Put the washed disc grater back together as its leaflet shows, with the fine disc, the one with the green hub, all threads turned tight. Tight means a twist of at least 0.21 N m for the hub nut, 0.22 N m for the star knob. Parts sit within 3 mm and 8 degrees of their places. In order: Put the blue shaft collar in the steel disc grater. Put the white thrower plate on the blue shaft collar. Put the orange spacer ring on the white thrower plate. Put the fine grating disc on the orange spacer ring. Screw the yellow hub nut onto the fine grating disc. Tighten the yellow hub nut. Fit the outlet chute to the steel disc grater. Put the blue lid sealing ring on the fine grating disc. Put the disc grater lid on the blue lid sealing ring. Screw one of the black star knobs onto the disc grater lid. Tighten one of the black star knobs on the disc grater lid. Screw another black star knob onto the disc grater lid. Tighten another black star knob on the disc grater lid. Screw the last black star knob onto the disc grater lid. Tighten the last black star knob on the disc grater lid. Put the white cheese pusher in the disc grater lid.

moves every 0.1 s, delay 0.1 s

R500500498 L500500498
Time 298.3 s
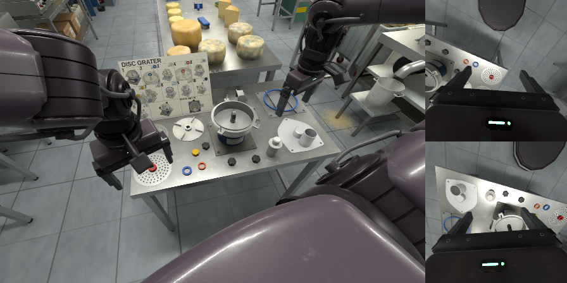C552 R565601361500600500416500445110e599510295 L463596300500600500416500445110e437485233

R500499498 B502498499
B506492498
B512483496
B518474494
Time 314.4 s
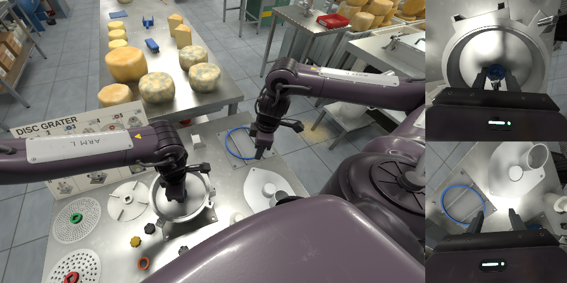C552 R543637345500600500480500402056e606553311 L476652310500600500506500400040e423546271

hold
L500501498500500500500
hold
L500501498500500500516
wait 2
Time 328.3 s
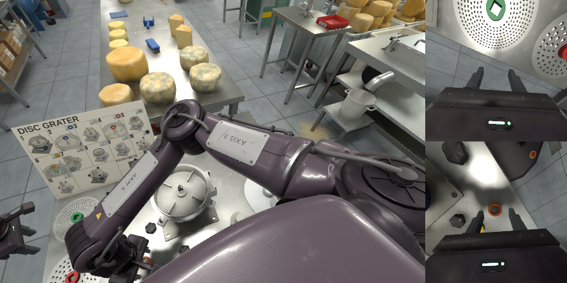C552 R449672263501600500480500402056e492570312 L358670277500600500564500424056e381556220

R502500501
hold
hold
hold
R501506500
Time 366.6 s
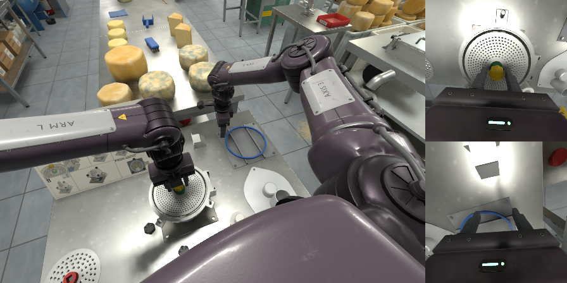C552 R512661390500600500485500599072e553552339 L475635309500600500584500554042e420537269

L499499499500444500500e502500501
L500499499500444500500e501502501
L500499499500444500500e501501501
L500500498500445500500e502500501
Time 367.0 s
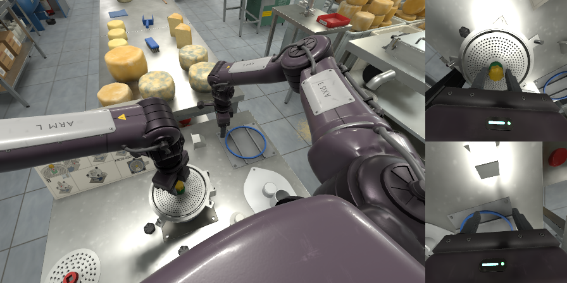C552 R512660390500600500485500599072e553552339 L475635309500600500515500599042e420537269

L500500498500445500500e502501501
L500499498500444500500e501498500
L500499499500444500500e499501500
L500499498500444500500e499501500
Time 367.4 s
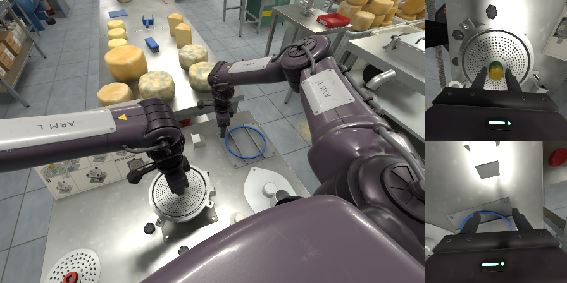C552 R512660390500600500485500599072e553552339 L475635310500600500436500577042e420537269

L499500498500444500500e500505501
L499499499500448500460
L500499499500468500460
L500500498500489500460
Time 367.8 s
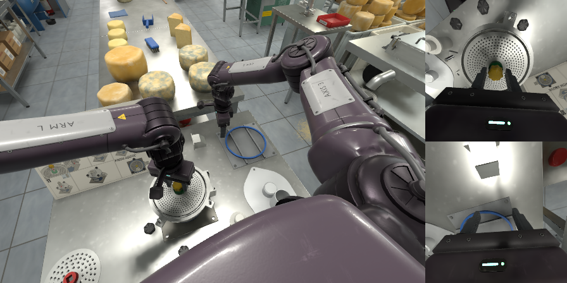C552 R512661390500600500485500599072e553552339 L475635309500600500400500510042e419540269

L500500498501498500462
hold
hold
hold
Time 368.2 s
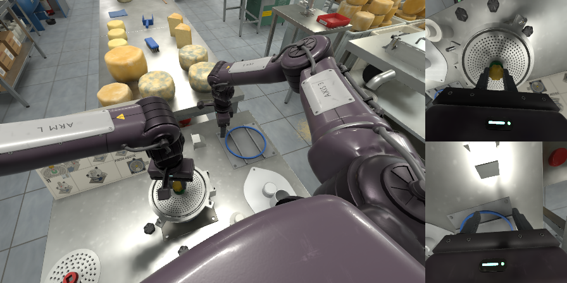C552 R512661390500600500485500599072e553552339 L475635309500600500400500506030e419540269

hold
L499500498500524500500e505492501
L499500498500547500500
L499500498500555500500
L499500498500556500500e509484500
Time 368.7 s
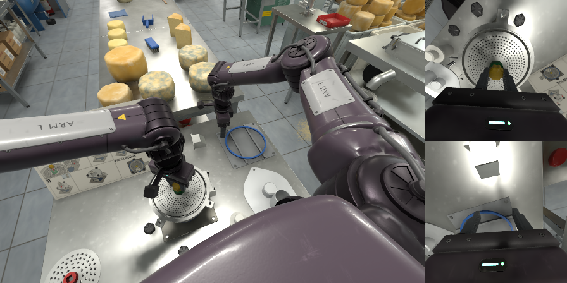C552 R511661390500600500485500599072e552552339 L475635310500600500418500557030e420536269

L499500498500557500500
L499500498500557500500
L498500498500557500500e512483500
L498500498500556500500
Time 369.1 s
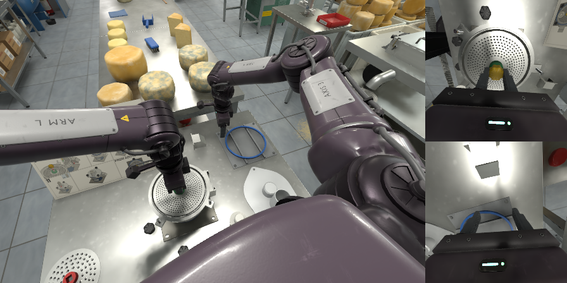C552 R511660390500600500485500599072e553552339 L475635310500600500489500599030e425528268

L498500498500556500500
L498500498500557500500e515483498
L498500498500557500500
L498500498501556500500e510491499
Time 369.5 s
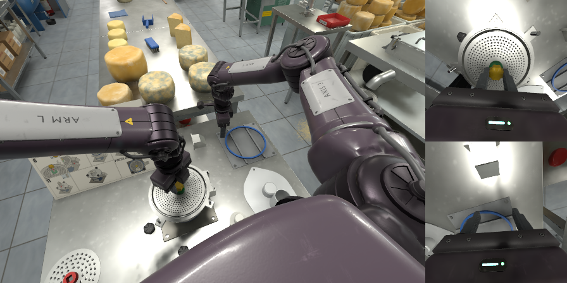C552 R511660390500600500485500599072e552552339 L475635309500600500567500574030e430520267

L498500499501556500500e504498501
L498500499500556500500e503500501
L499500499500556500500e502501501
L499500499501557500500e500502501
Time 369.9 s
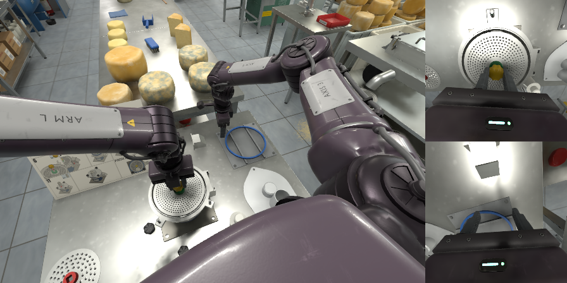C552 R511660390500600500485500599072e552552339 L475635310500600500600500500030e431519267

L499500499500557500500e499502501
L499500499500556500500e500502501
L499500499500556500500e500502501
L499500499500557500500e500502501
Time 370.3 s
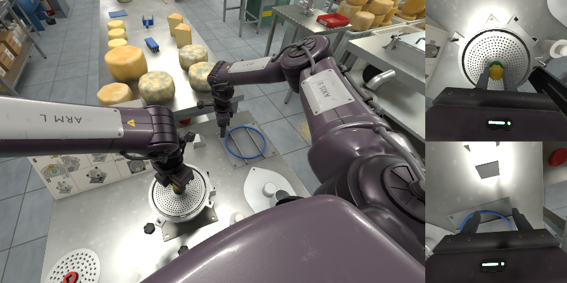C552 R511660390500600500485500599072e552552339 L475635310500600500566500425030e431520267

L499500498500556500500e501501501
L499500498500556500500e502501501
L499500498500556500500e501502501
L499500498500556500500e502501501
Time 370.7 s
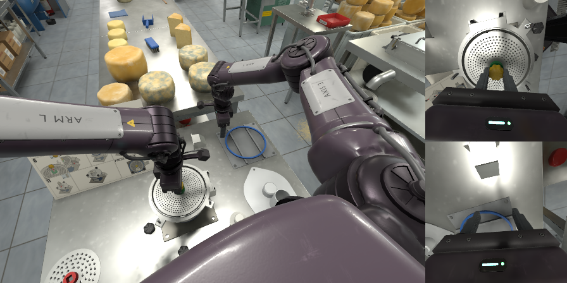C552 R511660390500600500485500599072e552552339 L475635309500600500488500401030e431519267

L499500498500557500500e503500501
L499500498500553500512
L499500498500533500500
hold
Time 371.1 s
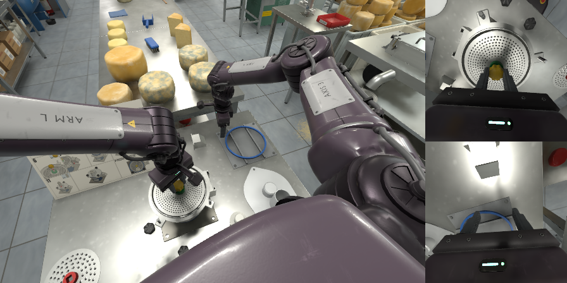C552 R511660390500600500485500599072e552552339 L475635310500600500426500432030e433517266

hold
L500499499500500500500
hold
hold
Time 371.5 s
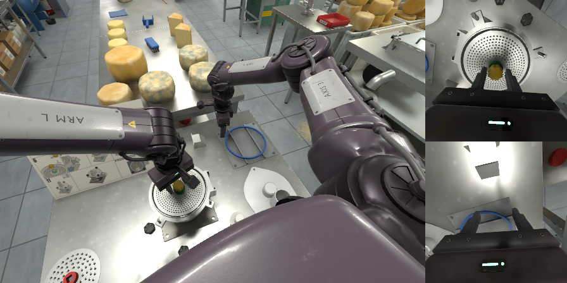C552 R512660390500600500485500599072e553552339 L475635309500600500425500433042e434517266

hold
hold
L499499498500476500500
L499500498500453500500
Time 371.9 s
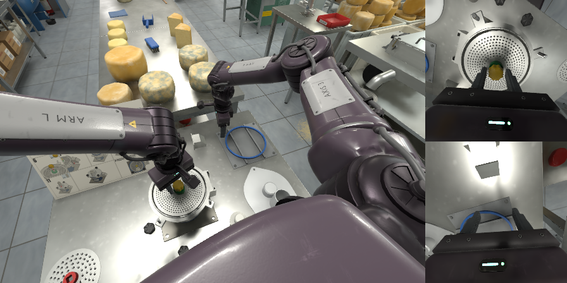C552 R512660390500600500485500599072e553552339 L475635309500600500435500424042e432518267

L500500499500444500500
L500499499500444500500
L500499499501443500500
L500500498501443500500
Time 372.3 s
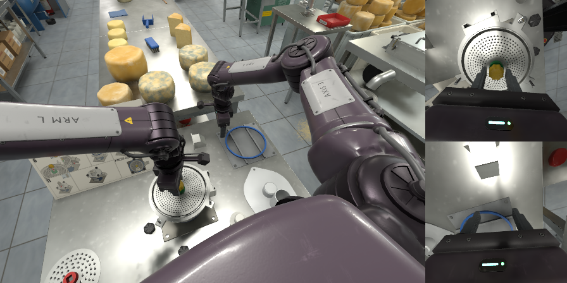C552 R512660390500600500485500599072e553552339 L475635310500600500515500401042e426526268

L500500498500444500500
L500499498500444500500
L500499499500444500500
L500500499500443500500
